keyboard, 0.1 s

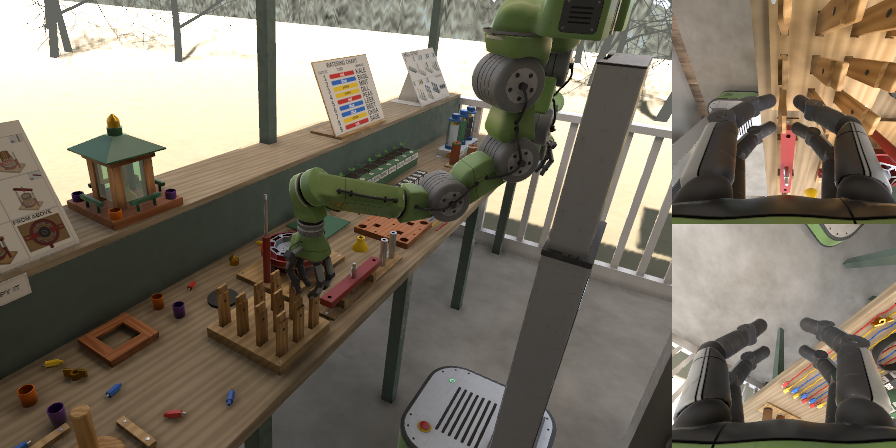R 770 583 1699, 0 100 0, -98 0 -18, 35, tips 18 -26 147, 18 26 147, -18 26 147, -18 -26 147. L -34 637 942, 0 100 0, -84 0 55, 18, tips 18 17 146, 18 -17 147, -18 -17 147, -18 17 146. Base. Camera 785, 2 44 90, 100 -5 0

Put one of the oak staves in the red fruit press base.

L> a1 f4 x7 thumb 0 -5 0 index 0 6 0 middle 0 5 0 ring 0 -4 0
